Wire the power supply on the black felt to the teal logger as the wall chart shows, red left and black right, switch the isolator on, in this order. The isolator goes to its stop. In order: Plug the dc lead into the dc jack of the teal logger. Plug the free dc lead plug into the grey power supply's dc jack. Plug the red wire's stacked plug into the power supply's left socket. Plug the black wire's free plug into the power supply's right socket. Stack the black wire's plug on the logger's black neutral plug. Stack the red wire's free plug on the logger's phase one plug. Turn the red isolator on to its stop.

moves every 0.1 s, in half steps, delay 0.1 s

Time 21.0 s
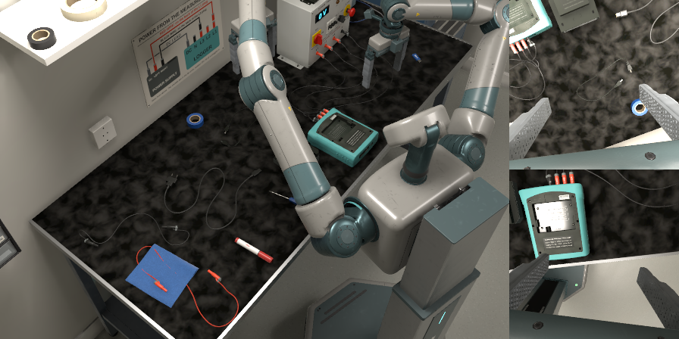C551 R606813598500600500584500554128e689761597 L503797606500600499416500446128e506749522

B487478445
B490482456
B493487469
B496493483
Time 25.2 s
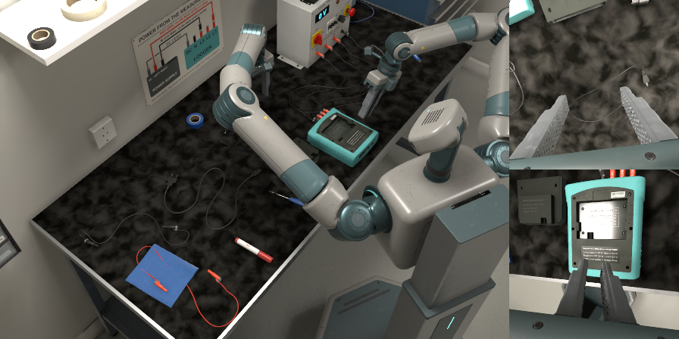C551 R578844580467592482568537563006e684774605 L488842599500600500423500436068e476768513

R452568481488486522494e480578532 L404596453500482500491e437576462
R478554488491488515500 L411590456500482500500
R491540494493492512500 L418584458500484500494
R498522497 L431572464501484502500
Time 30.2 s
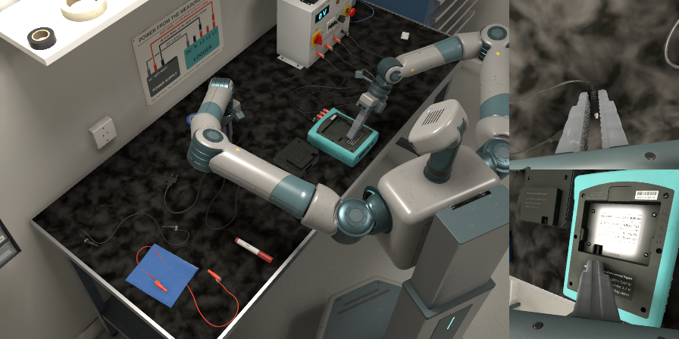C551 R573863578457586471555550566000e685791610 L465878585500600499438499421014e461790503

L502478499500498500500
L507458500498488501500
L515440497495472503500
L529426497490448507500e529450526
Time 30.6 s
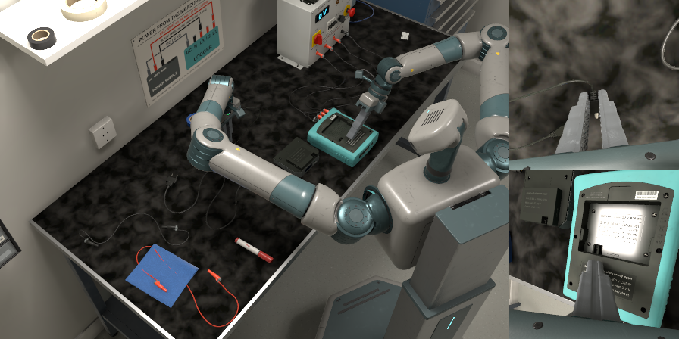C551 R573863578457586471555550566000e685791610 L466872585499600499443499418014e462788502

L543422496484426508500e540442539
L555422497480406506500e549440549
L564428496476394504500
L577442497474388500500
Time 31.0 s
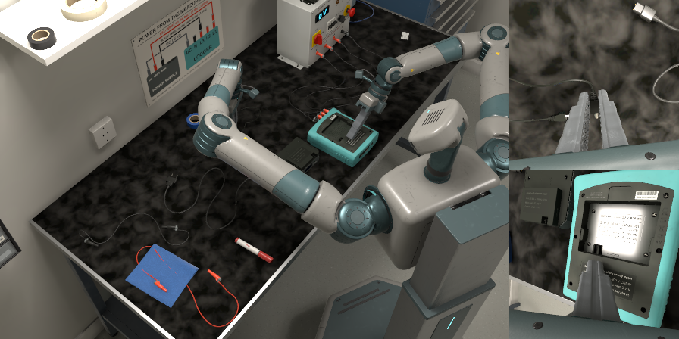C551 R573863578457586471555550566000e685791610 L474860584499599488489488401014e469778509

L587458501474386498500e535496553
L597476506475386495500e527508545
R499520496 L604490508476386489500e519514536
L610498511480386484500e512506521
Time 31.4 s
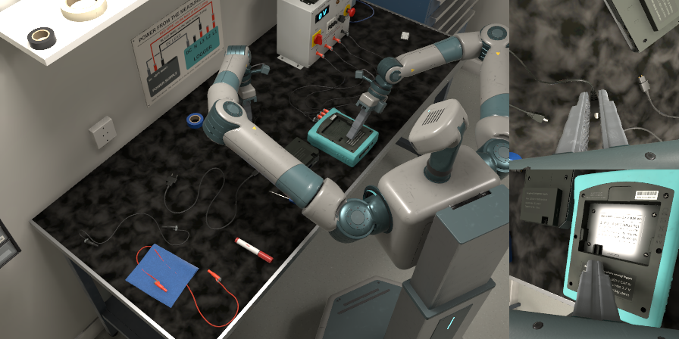C551 R573863578457585471555550566000e685791610 L490854585513596477551474418014e474777516

L612498517482386480500e502502503
L611498520486386478500e491498482
L611498523489386476500e479500468
L609498524493386476500e463512450
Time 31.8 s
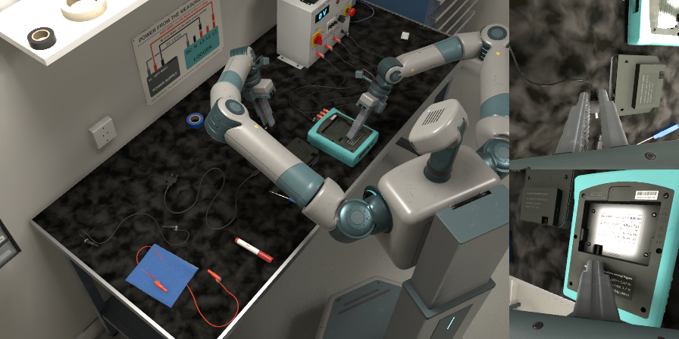C551 R573863578457585471555550566000e685791610 L509854588537592485586460468014e474776515

L606498526500384474500e458506437
L596502526504384473500e462492427
L583508520507386474500e475470426
L561516513511394476500e489454433
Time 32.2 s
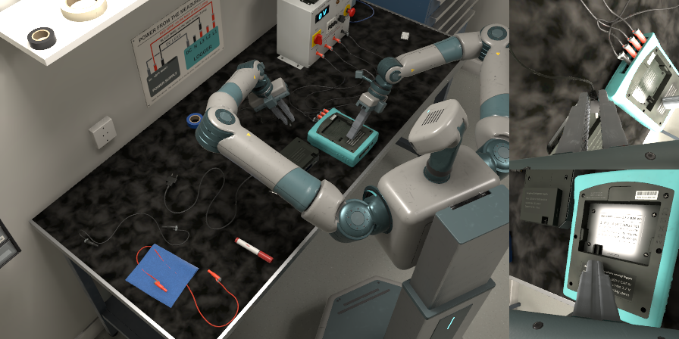C551 R573863578457585471555550566000e685791610 L525855593549586515582449526014e468774504

L542522506513402480500e510432450
L527522501513418484500
L515516497509444489500
L507510496507464493500e529454500
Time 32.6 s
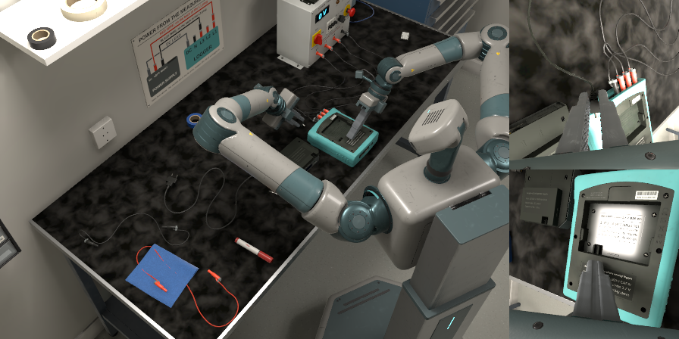C551 R573863578457585471555550566000e685791610 L531859594543579544554439557014e471762498

L502508496504476495500e517478501
L502508496503480498500e508490502
L502506496503482498500e504498502
L503506498503482498500e498504501
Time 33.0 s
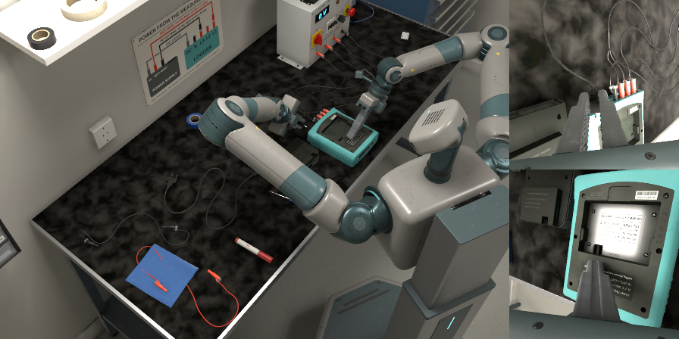C551 R573863578457585471555550566000e685791610 L531860593538577551545436562014e474758498

L503506498503482498500e496508501
L505508497503482498500e486522500
L505508497503480498500e473536496
L505508497504478495500
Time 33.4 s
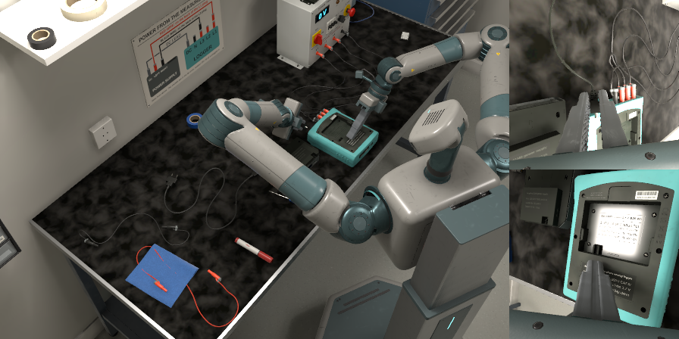C551 R573863578457585471555550566000e685791610 L532862593533576556538435566014e472761497

L503508498507474496500
L500506500507474496500e446596487
hold
hold
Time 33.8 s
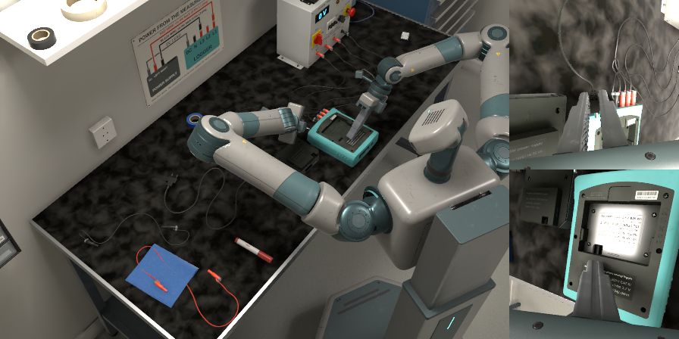C551 R573863578457585471555550566000e685791610 L532863593527574562527432568014e463774495

hold
hold
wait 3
L501502497
hold
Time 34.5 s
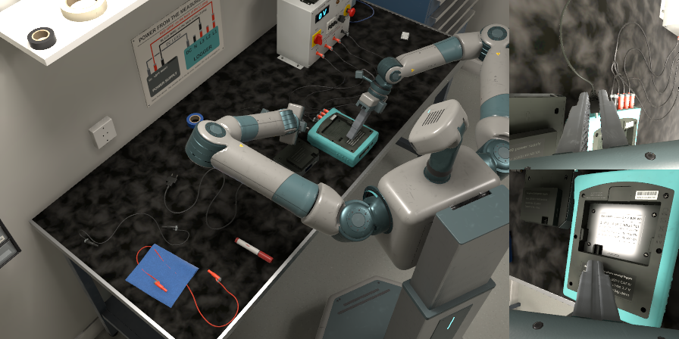C551 R573863578457585471555550566000e685791610 L532863593526573563527432568014e463776495

L499502498500498500500
L500500500
hold
hold
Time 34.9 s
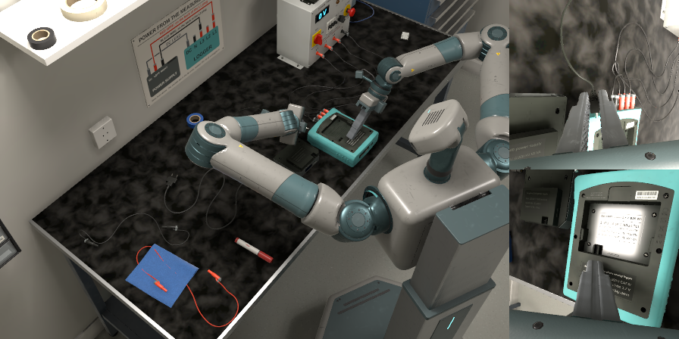C551 R573863578457585471555550566000e685791610 L532863593526573563526432568014e463776495

L504500502
L506502506e498516511
L509506511e495524515
L510506512e495530518
L510508515e496530519
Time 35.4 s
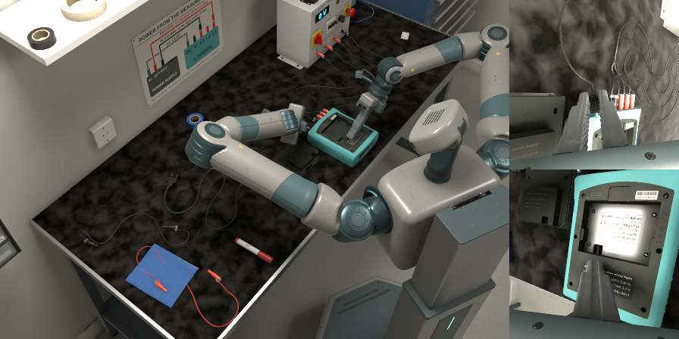C551 R573863578457585471555550566000e685791610 L533864594526573563526432569014e462779497

L512506514e498528518
L512508514e499530520
L512508514e498530518
L513506516e499530520
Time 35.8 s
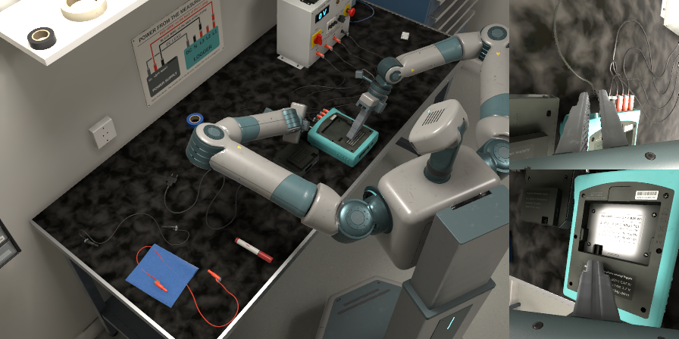C551 R573863578457585471555550566000e685791610 L535865596526573563526432569014e462784499

L513508516e498528518
L513508516e502528521
L512508514e500528519
L510506515
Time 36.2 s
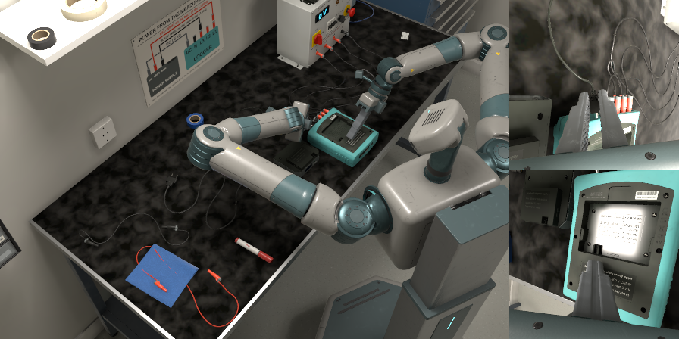C551 R573863578457585471555550566000e685791610 L537867599526573563526432569014e462788503

L510506515
L512506514
L512508514
L513508513
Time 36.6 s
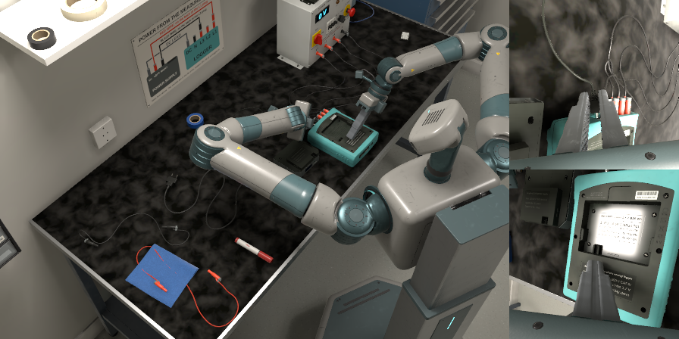C551 R573863578457585471555550566000e685791610 L539868601526573563526432568014e463790506

L512506511
L512504504
L512502497
L512502492
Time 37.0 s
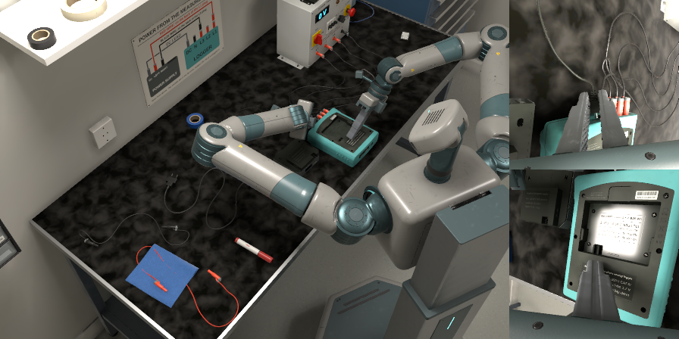C551 R573863578457585471555550566000e685791610 L541869603526573563526432568014e464791508

L508500490
L503500491
L502500489
L506500491500512500500e502486496
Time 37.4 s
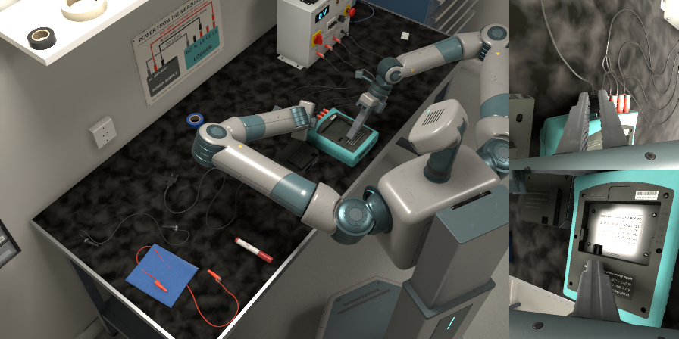C551 R573863578457585471555550566000e685791610 L542869602526573563526432568014e463792508

L507500496500524500500
L511500498500536500500
L510500501497540499500
L510500501498542501500e528440513
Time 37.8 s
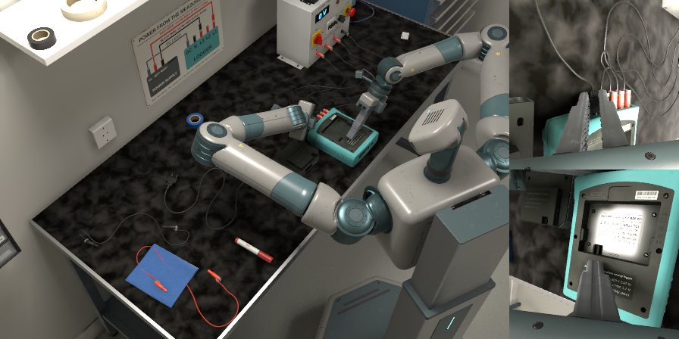C551 R573863578457585471555550566000e685791610 L543869602534573559535432564014e464787507

L507498503500530500500
L506498501503518501500
hold
L503498501
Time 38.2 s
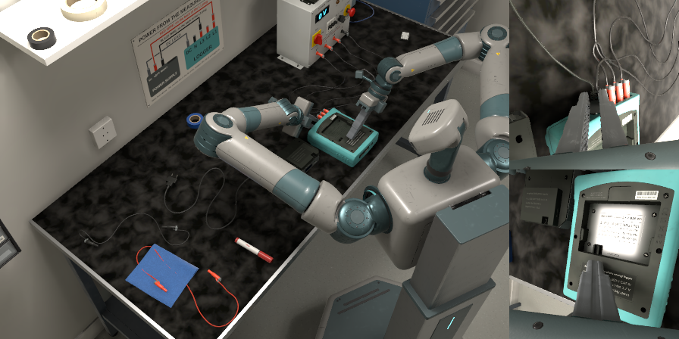C551 R573863578457585471555551566000e685792610 L544869603543573553545432558014e467782508

L502498499500502500500
hold
hold
hold
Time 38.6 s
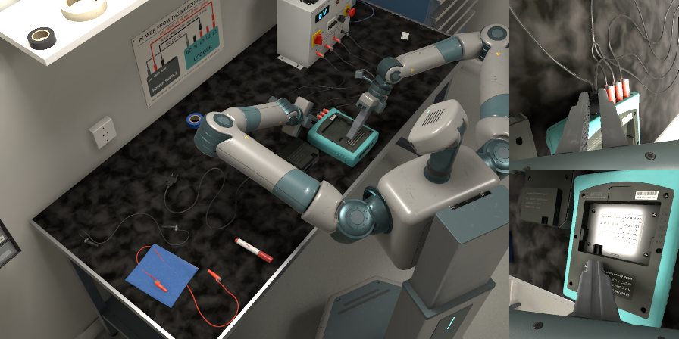C551 R573863578457585471555550566000e685792610 L544869603544573552546432557014e467782508

hold
L507498496e493518500
L510498493e489524498
L512498490e490526499
L516498487e493522500
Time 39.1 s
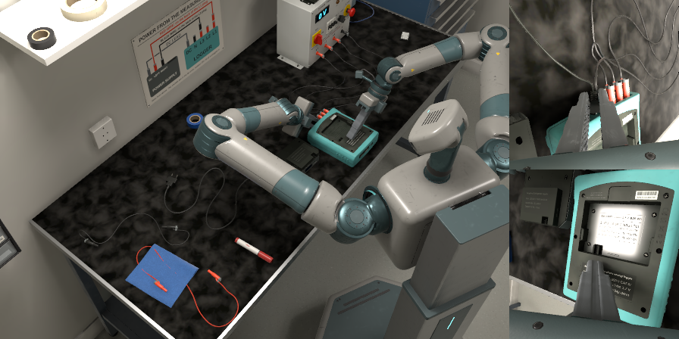C551 R573863578457585471555550566000e685791610 L544869603543573553546432557014e466784508

Le496516501
R499520496500500500500
hold
hold
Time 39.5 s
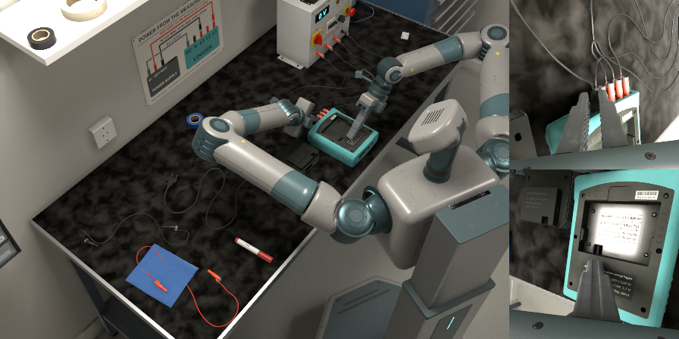C551 R573863578457585471555551566000e685792610 L545869602543573553546432557014e465785508

hold
L505498497
L499498503
L498498504
hold
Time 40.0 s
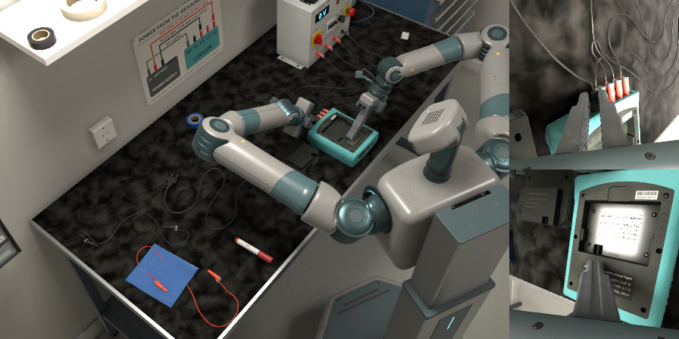C551 R573863578456585471555551566000e685792610 L545869602543573552546432557014e465786508

hold
hold
L500500500500500500500
hold
hold
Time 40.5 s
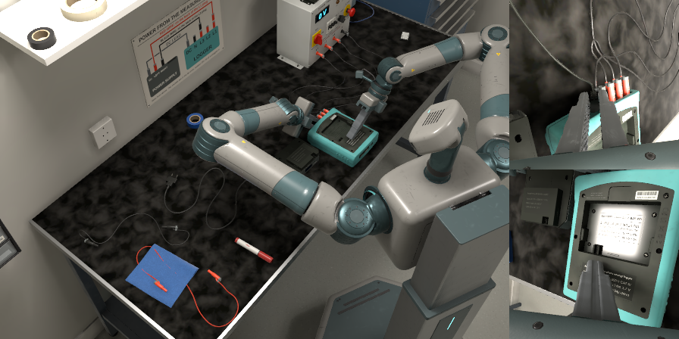C551 R573863578456585471555551566000e685792610 L545869602544573552546432557014e465786508

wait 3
L499498503500498500507
hold
L498498501502498499510
R501516497 L497492499502500499504
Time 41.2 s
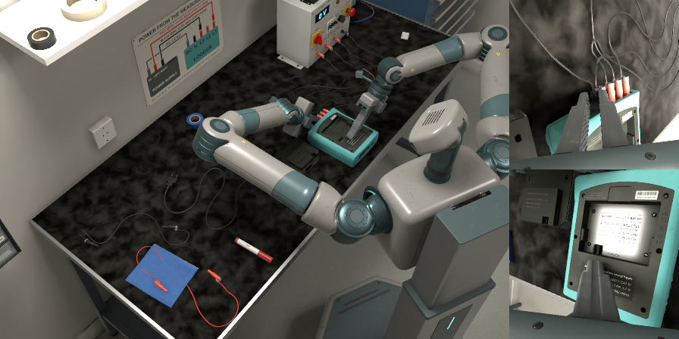C551 R573863578456585471555551566000e685792610 L545869602544573552546432557024e465786508

R501510497 L495486492500500500496
R501496497 L488470489
R501478497 L480456487499500503500
R497460495 L461448495494502506500
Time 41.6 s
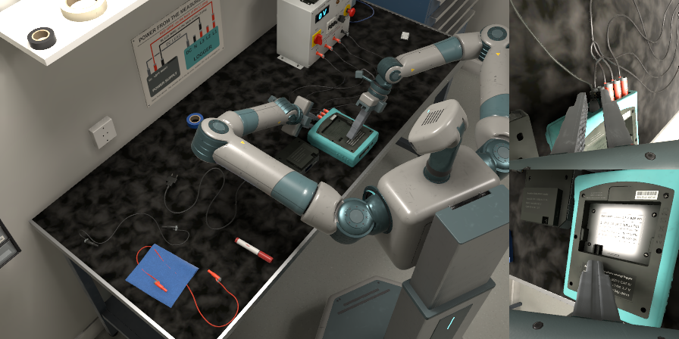C551 R573863578457585470555551566000e685792610 L543866602544573552546432557020e464784505

R493442493 L443446504488506510504
R481446486 L418454513482518517500e489524495
R465458480e458470499 L397468518478532522505e493542514
R442478471e435472502 L373484514476548525500
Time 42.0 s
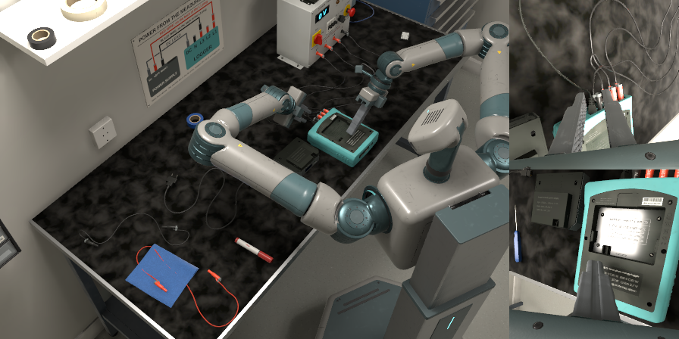C551 R572855577457586471555550566000e683787610 L533858603541580545554440559029e462786502

R424492461e411476503 L357494508477562527505
R414504453500502500500 L348500502479570530500
R410506451 L344502500483574533505
R410508451 L342502501487574535500
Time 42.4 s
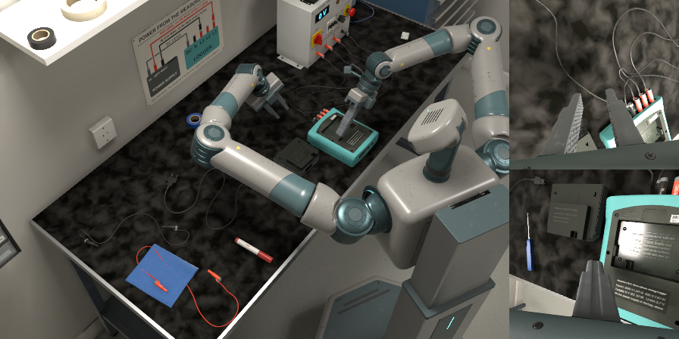C551 R559854571457586471556550566000e667783610 L509857605538590520580457542039e465791510

R409510452501502502500e392492492 L342506504489576538505
R408510451e391492488 L350514505493574540500
R409510452501504502500e392492482 L363526506499574542504
R414508453e401498481 L383538505503570541500
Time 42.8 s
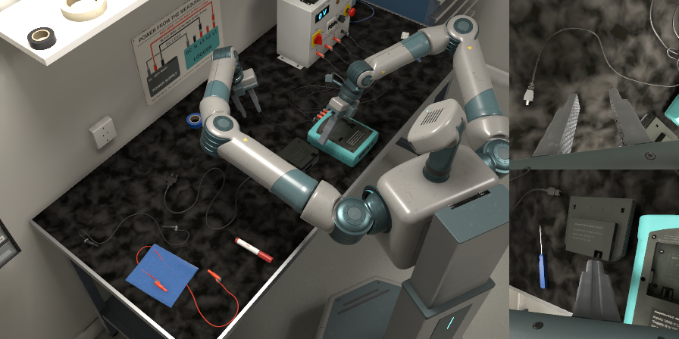C551 R543855563457586472557550566000e649780608 L483859606524597501597476505048e471792520

R421508456e410502480 L403546506506566539500
R436504465e430504484 L430544506506554532500
R455502475e449506488 L453534505507540524500
R476500485e472506494 L473520503504524514500
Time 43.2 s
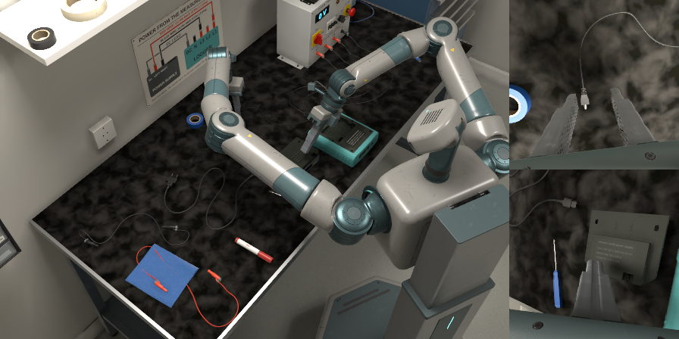C551 R530857556457586473557550565000e635780605 L467866607505600499595495469048e472794522

R490500492498502501500e487506499 L488508500503512508503
L498502501
hold
hold
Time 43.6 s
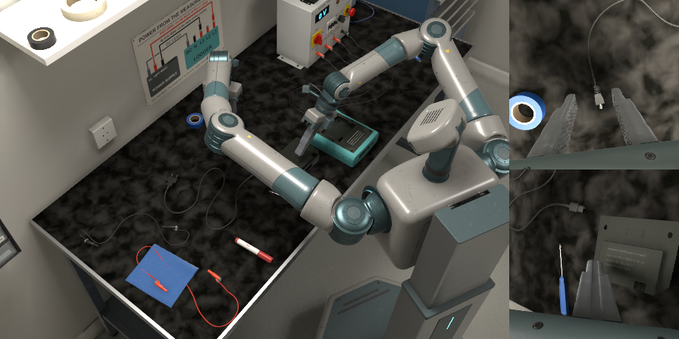C551 R527857555456586472558550564000e634780604 L465868608501600500592499462051e472795522

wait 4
L503496498
L505494497
hold
hold
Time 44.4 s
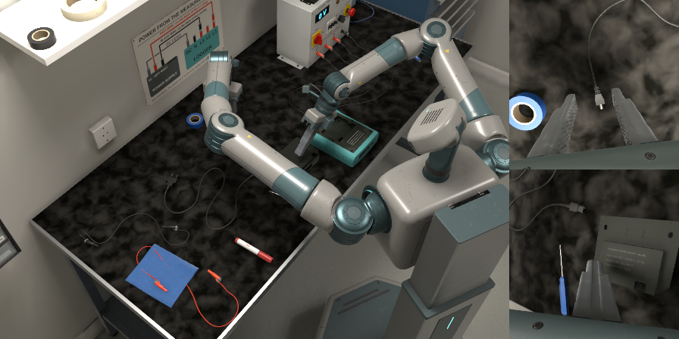C551 R527857555456586472558550564000e634780604 L465868608501600500592500462051e472794522

hold
R503512501 L505506497498496501493
R504526499 L506514494498492501481
R504540499 L506530491499488503500
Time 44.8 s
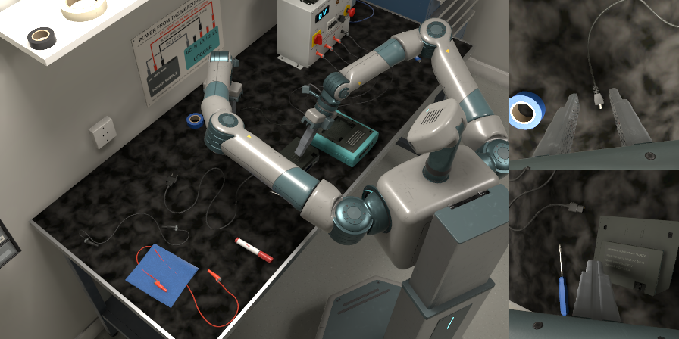C551 R527859555456586472558550564000e634781604 L465869607500600500593500463032e472795522

R504544499 L505538489501484502500
R502540499 L505540489500486500500
R501532497 L504534492500490500500
R501522497 L504526495
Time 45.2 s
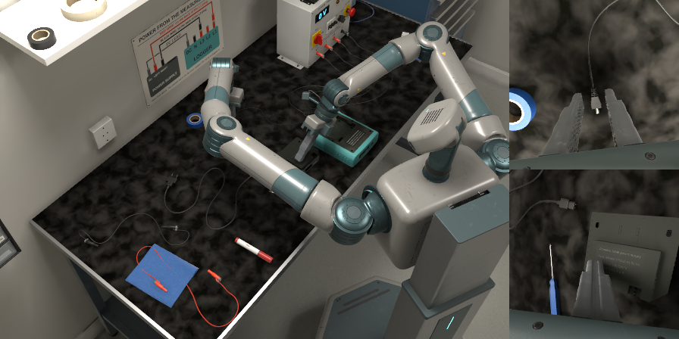C551 R527866555456586472558550564000e632785605 L465875606500600500596500471032e470797521

R501516497 L503516498500498500497
R501516497502500499500 L502508499
hold
L502500499
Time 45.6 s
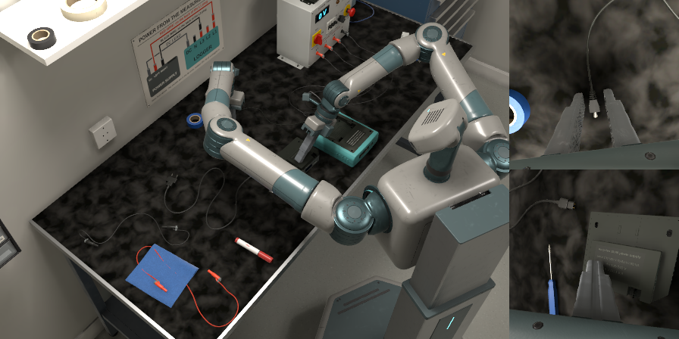C551 R527866555456585472557550564000e632785605 L466878606500600500596500472029e470799521

hold
L502498499500500500471
hold
hold
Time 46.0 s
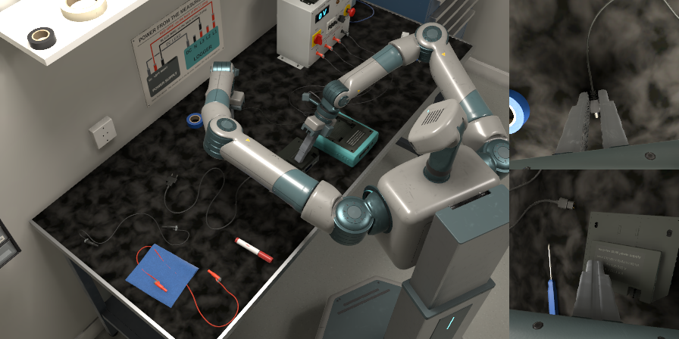C551 R527866555456586472558550564000e632785605 L466878606500600500596500472014e470799521

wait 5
L499500498
hold
hold
L499490498
L501478497501498502500
L506456494501488502500
L515436486500472500500
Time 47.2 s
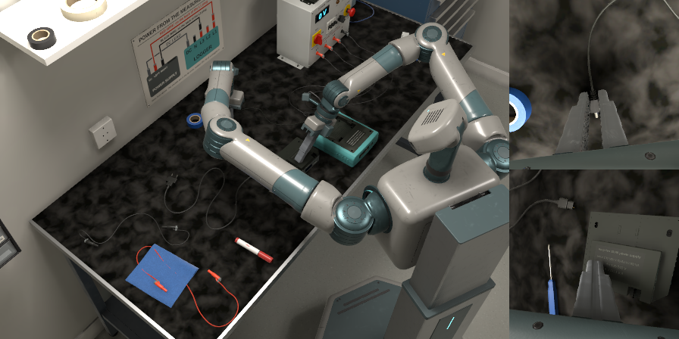C551 R527866555456586472558550564000e632785605 L466875605499600500596501473014e470797520

L526420474500448500500e499450484
L535414462499426498500e498438472
L546422450499406498500
L552440442499396498500
